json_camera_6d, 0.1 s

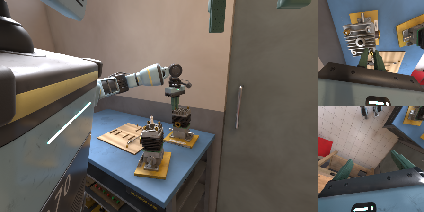R 94 -104 172, 4 95 30, -14 -29 95, 110. L 92 8 889, 3 95 30, -75 22 -63, 17. Base. Camera 489, -4 -95 -30
{"right": {"position": [0.094, -0.104, 0.172], "rotation": [-0.989, 0.079, -0.122, -0.140, -0.288, 0.948], "gripper": 0.110}, "left": {"position": [0.092, 0.008, 0.889], "rotation": [0.664, 0.201, -0.720, -0.747, 0.220, -0.627], "gripper": 0.017}, "base": [0.000, 0.000, 0.000]}

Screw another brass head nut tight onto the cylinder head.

{"right": {"position": [0.094, -0.104, 0.172], "rotation": [-0.989, 0.079, -0.122, -0.140, -0.288, 0.947], "gripper": 0.110}, "left": {"position": [0.092, 0.008, 0.889], "rotation": [0.693, 0.192, -0.695, -0.721, 0.227, -0.655], "gripper": 0.017}, "base": [0.000, 0.000, 0.000]}
